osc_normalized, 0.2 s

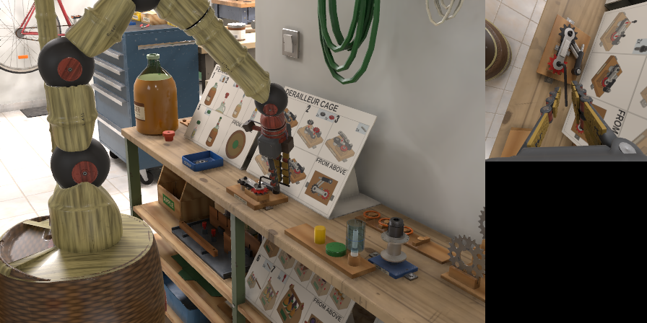R 538 193 84, 17 35 -92, 66 65 37, 24. Base. Camera 155 -1301 708, 17 92 -35, 98 -19 -1

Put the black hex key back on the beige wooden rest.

[0.010, -0.020, -0.005, 0.194, -0.171, -0.030, 0.64, 0.000, 0.000, 0.000]
